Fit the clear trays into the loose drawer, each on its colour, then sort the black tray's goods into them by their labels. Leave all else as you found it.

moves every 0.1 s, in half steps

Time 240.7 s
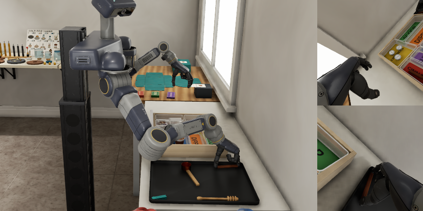C519 R575680592500600500599500514059t515496625i515596626m506544572r490540564l479539558e495627530 L535633741500600500403500525071t515496624i524411626m506411625r490460566l479461560e447627752

Rt501516502m500500497r500500497l501501497
Rm500500497r500500497
Ri500484501m500500497r500500497l500500498
R498496500m500500497r500501497l500500498
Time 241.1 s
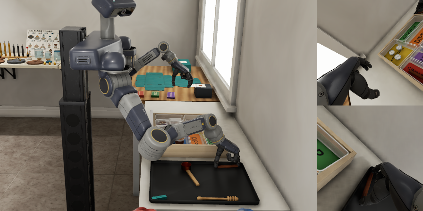C519 R575680592500600500599500514058t515496625i515596626m506544568r490540560l479540554e495627530 L535633741500600500403500525071t515496624i524411626m506411625r490460566l479461560e447627752

R498478500
R495454503m500500497r500501498l500501498
R487432517500502500500e521472497
R480420536e532466502
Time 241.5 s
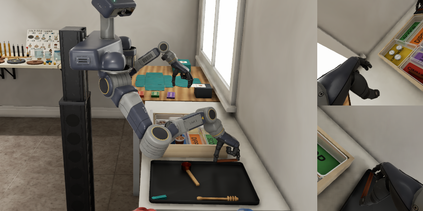C519 R574670594500600500599500514059t515496625i515596625m506544564r490541558l479540552e497623529 L535633741500600500403500525071t515496624i524411626m506411625r490460566l479461560e447627752

R468436560i501485502m500501498r500501498l500501499e537478516
R458460578e542492531
R453480587e543502542
R450492591e544506553
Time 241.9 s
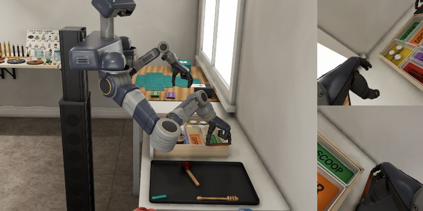C519 R566660610500600500599500513059t515496625i515596626m506545563r490542556l478541551e505621535 L535633741500600500403500525071t515496624i524411626m506411625r490460566l479461560e447627752

R450500593e545508559
R450500591e545508567
R450500591e543508575
R450498591e541504583
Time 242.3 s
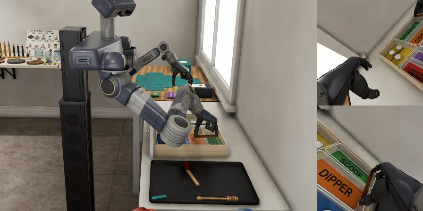C519 R555660630500600500599500513059t515496625i515596626m506545563r490542556l478541551e515623550 L535634741500600500403500525071t515496624i524411626m506411625r490460566l479461560e447627752

R450500591e536504585
R450500591e531502590
R450500591e525500595
R450498591e519498598
